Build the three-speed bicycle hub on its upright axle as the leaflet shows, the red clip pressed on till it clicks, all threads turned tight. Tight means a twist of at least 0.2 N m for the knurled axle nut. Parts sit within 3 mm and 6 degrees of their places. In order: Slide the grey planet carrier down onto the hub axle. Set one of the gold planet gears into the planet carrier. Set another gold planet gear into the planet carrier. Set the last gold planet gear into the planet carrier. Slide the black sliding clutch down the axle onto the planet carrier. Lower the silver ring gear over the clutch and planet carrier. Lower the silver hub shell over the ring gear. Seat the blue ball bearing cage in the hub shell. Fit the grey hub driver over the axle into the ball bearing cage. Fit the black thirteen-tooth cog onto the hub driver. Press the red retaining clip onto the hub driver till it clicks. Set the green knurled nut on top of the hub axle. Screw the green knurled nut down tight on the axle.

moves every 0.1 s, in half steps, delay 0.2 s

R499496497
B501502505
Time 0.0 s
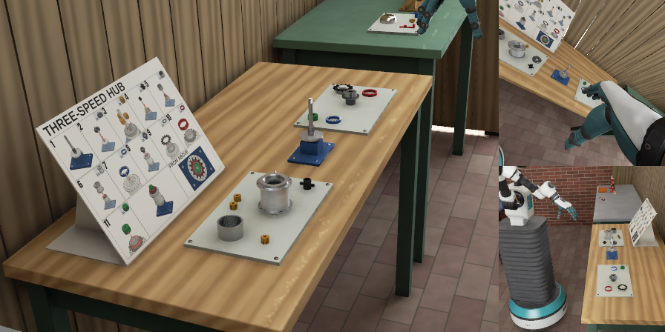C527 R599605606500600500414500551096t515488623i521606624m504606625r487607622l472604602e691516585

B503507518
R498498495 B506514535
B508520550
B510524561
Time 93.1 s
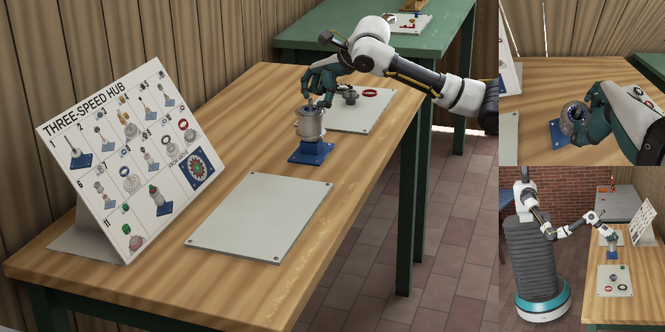C527 R529650629465593487456497590029t516516607i516577607m506543572r490541563l479539557e624640582

R518478504
Rr500500501
Rr500500501
hold
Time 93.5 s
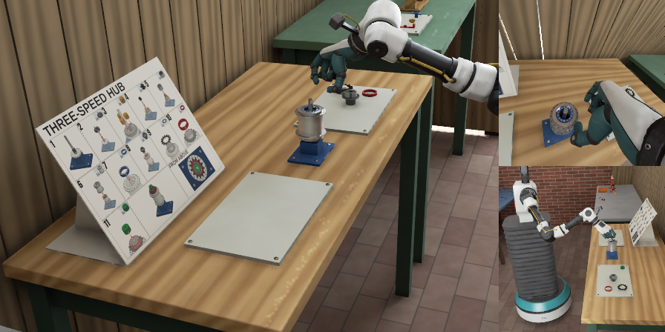C527 R534644631465593487456497590030t516516607i516577607m506544574r490541565l478539559e631635589

hold
B499497501
B497493502
B495488504
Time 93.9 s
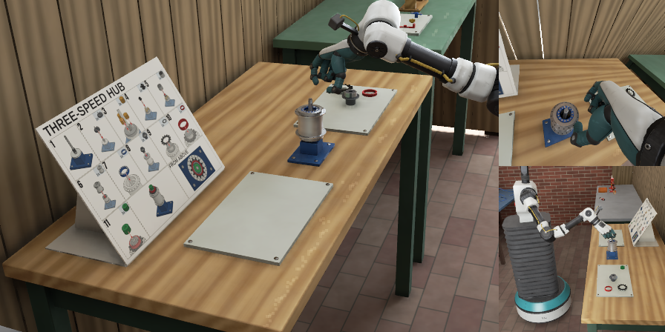C527 R534644631465593487456497590030t516516607i516577607m506544574r490541566l478539559e631635589

B494483505
B492478507
B491473508
B489469510
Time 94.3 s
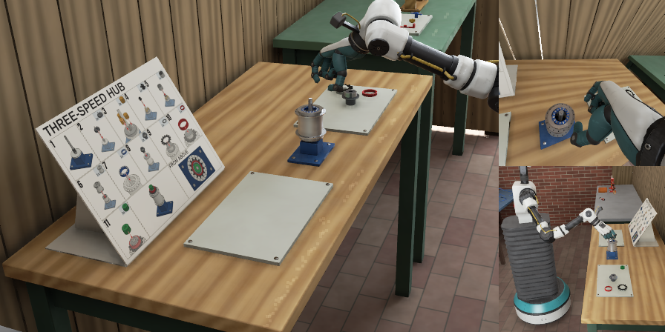C527 R535644635466593486455497589030t516516607i516577607m506544574r490541566l478539559e632635594

B488466511
B487464512
R501494496 B486461513
B486459513
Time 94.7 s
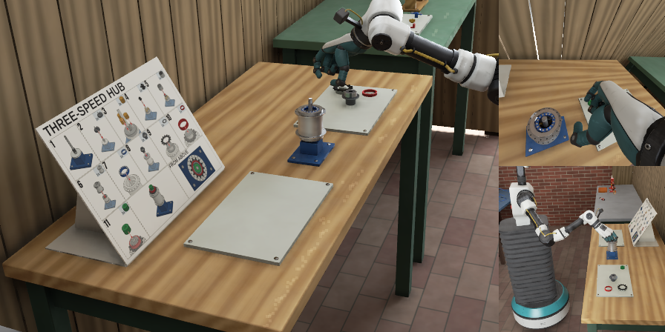C527 R537644644466593485452497588030t516516607i516577607m506544574r490541566l478539559e636635605

B485456514
B485456514
B484456514
B484456514
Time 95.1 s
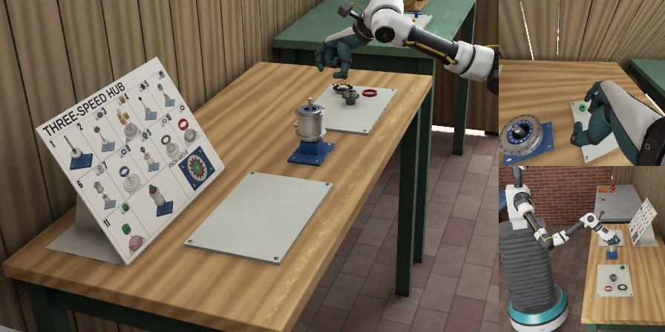C527 R540644656467593484449497586030t516516607i516577607m506544574r490541566l478539559e639635621

B485456514
B486458513
B486461512
B487463512
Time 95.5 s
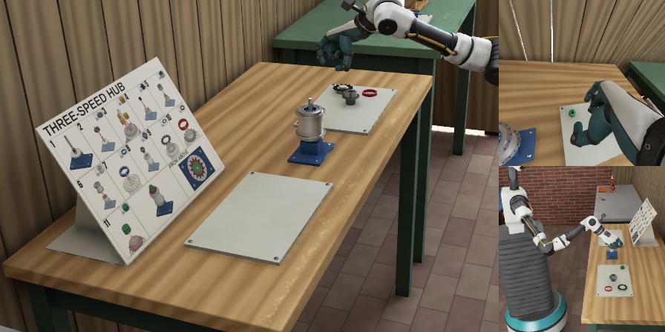C527 R542644668467593482445497584030t516516607i516577607m506544574r490541566l478539559e643635637

B488466511
B489470510
B490474508
B492478507
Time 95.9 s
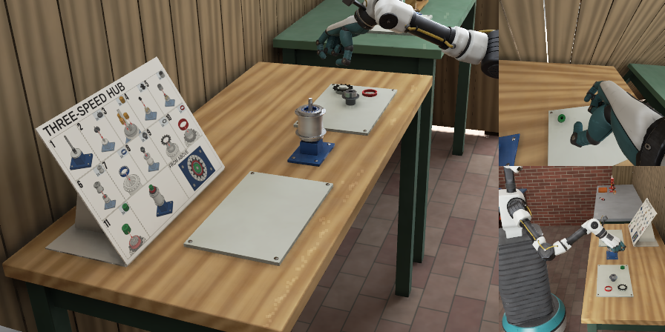C527 R544644679468593481443497582030t516516607i516577607m506544574r490541566l478539559e645635652

B494483506
B496487504
B497492503
hold
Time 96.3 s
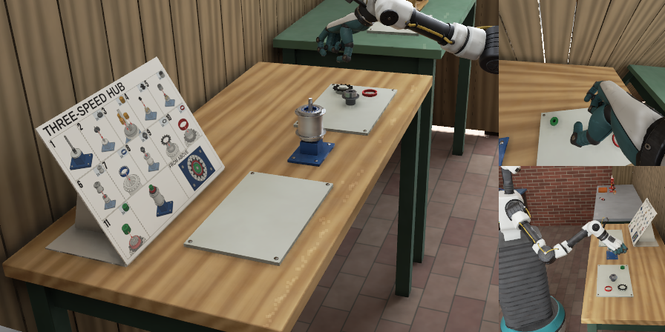C527 R544644685468593481441497581030t516516607i516577607m506544574r490541566l478539559e647635661

hold
hold
hold
hold
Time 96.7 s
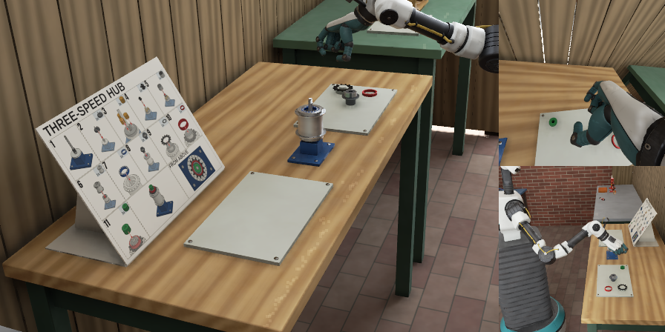C527 R544644685468593481441497580030t516516607i516577607m506544574r490541566l478539559e647635662

hold
hold
hold
hold
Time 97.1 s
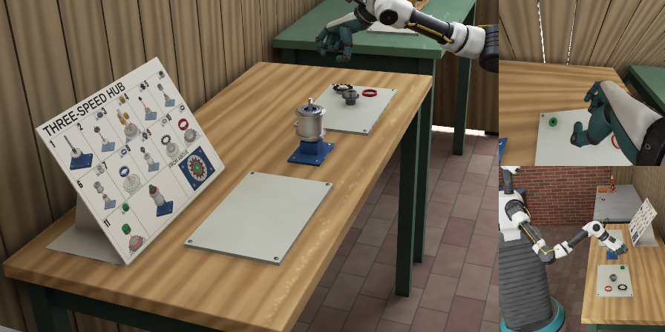C527 R544644686468593480441497580030t516516607i516577607m506544574r490541566l478539559e647635662

Rt500500502i500502504
Rt501494510i498508512
Rt501485516i498519516
Rt500477513i500523511
Rt499480506i502514504
Ri502507500
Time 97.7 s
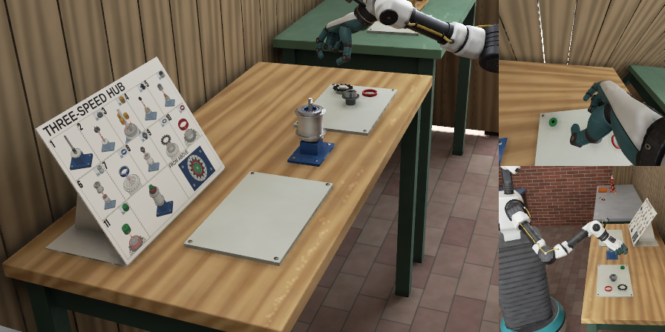C527 R544644686468593481441497580042t517509618i514589620m506544574r490541566l478539559e647635662

Rt498495499i500503499
hold
hold
Rt500499500
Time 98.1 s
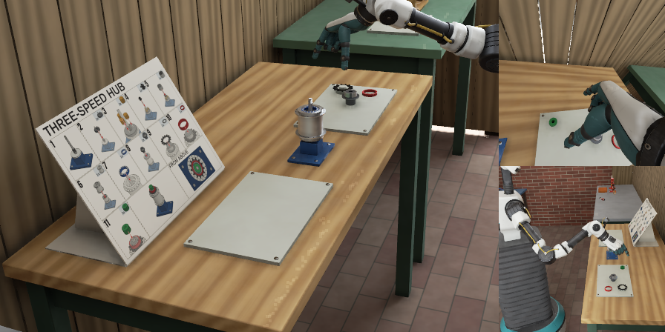C527 R544644686468593481441497580070t516489624i516605624m506544574r490541566l478539559e647635663

hold
R504498499500502500500t500512501i500487502
R514502503499508502500t500516501i500482502
R527508508497518503500t500514501i500484501
R540512512495526507500t500512500i500488500
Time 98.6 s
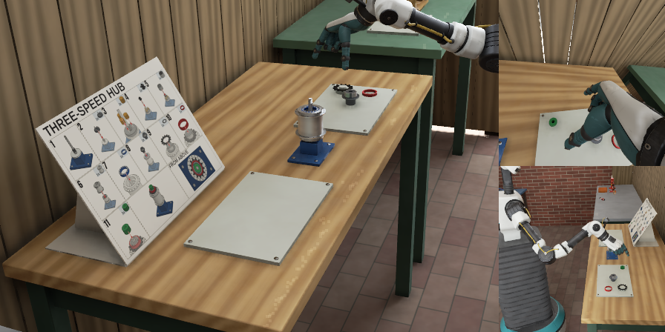C527 R544644686468593481441497581067t515491624i515602624m506544574r490541566l478539559e647635663

R545518516493532508500t500514500i500488500
R544524518493534512500t500503500i500498500
R540528519493534514500t500505500i500495500m500500499r500500499l501500499
R536530517493534514500i500496500m499500500r500500501l501500500
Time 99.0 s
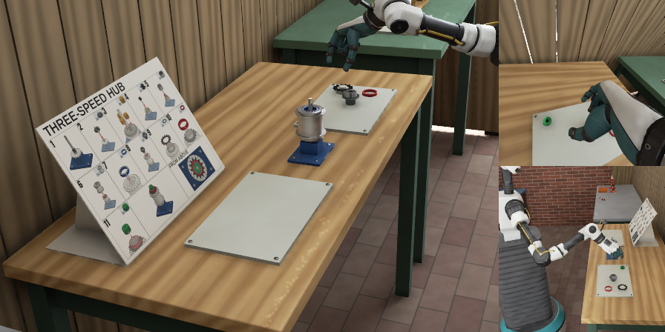C527 R551647689462591484455497589038t515510625i515582625m506544574r490541566l478539559e657634667

R535532515494532517500t500503500m500500501
R534532512495532519500t500504500m500500501l500500501
R536532513494530521500i500496500m501500500r500500499
R534528512496528524500t500507499i501492499m500500497r500500497l500500498
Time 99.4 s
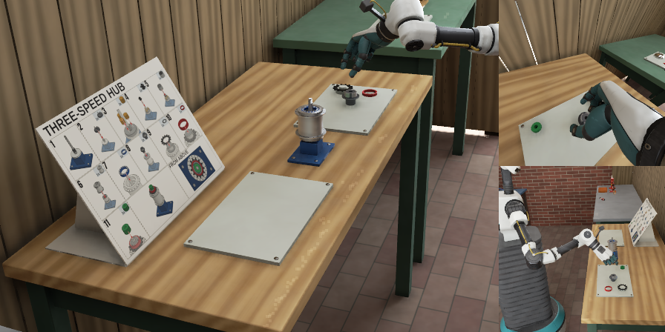C527 R558654693449585490478498597031t515514625i515577626m506544574r490541566l479539559e668632671

R534528512497528525500t500501500i500501500m499500500r500499500l501500500
R533528510497528525500m500500501l500500501
R527528508498526523500l500500501
R515526505500518517500
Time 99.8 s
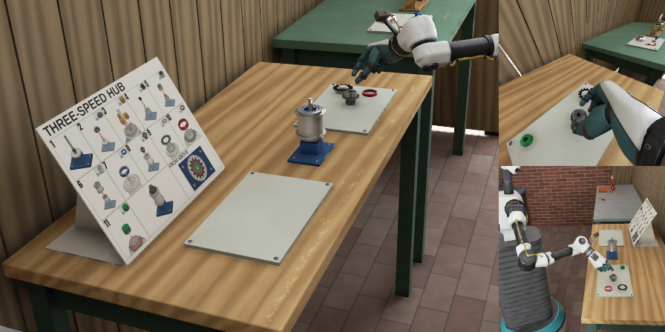C527 R564660696435576500499499600023t515519624i516572625m506544573r490540565l479539559e677632672

R503522503500512511500
R497512501
hold
hold
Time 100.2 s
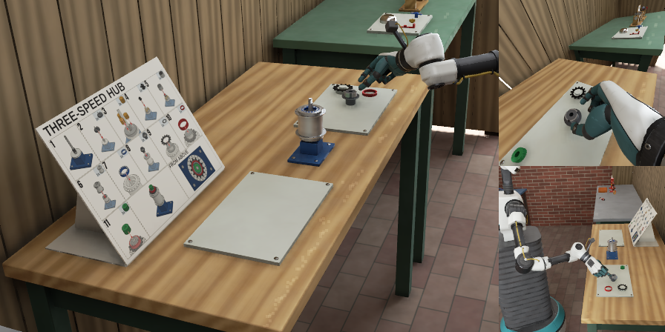C527 R568665698426567509512500599027t515518625i515577626m507544574r490540566l479539560e680639667

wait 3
R499496497
hold
hold
R499500497
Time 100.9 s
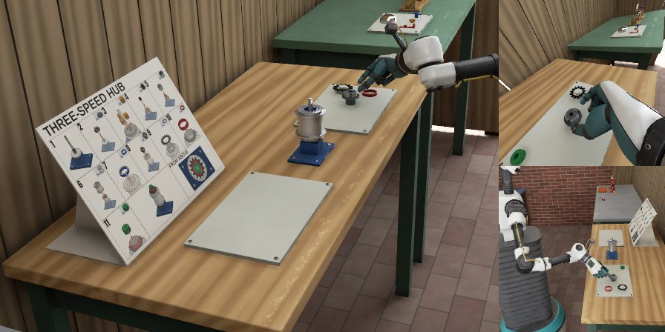C527 R567666698426567510513500599027t515518625i515577626m507544574r490540566l479539560e680640666

R487508500
R476518502
R470522502
R470520500
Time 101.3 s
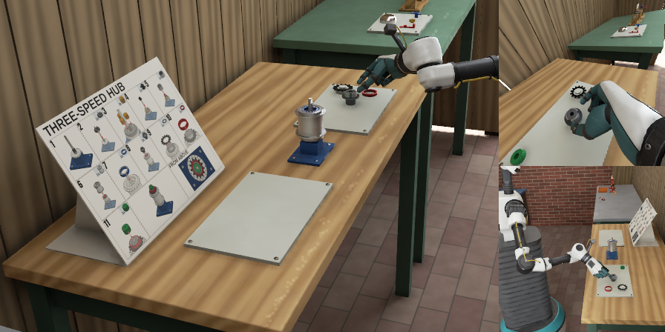C527 R566667698426567510513500599027t515518625i515577626m507544574r490540566l479539560e679642664

R482512498
hold
hold
hold
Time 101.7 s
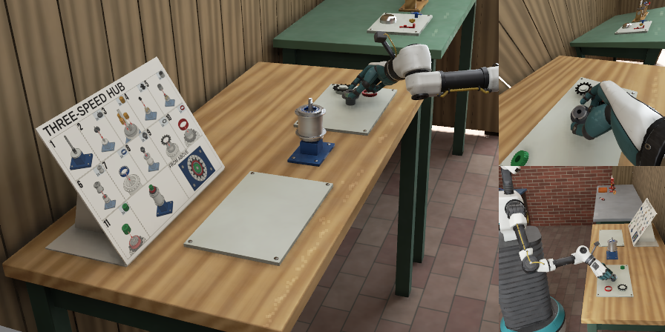C527 R561672699426567510513500599027t515518625i515577626m507544574r490540566l479539560e672648657

hold
hold
R502496501
hold
hold
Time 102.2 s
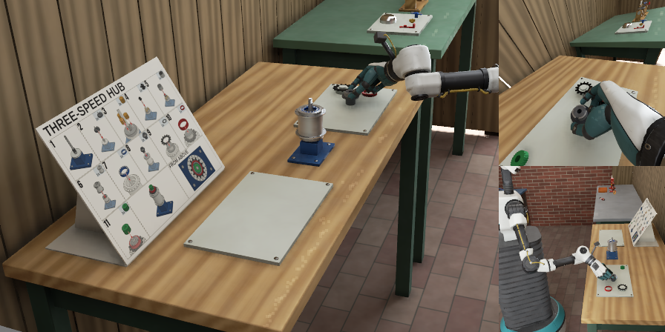C527 R561672699426567510513500599027t515518625i515577626m507544574r490540566l479539560e672648657

hold
Rt500506500i500495500
hold
Rt500506500i500495500
Rt500505500i500495500
